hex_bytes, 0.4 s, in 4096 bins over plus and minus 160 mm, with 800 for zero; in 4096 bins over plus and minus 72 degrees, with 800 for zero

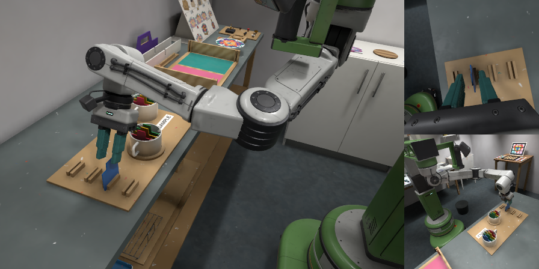R -184 478 552, -14 91 -38, -94 0 34, 30. Camera 579, 5 58 81, 100 -9 0

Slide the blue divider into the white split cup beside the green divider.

7C680189B800800800D6B
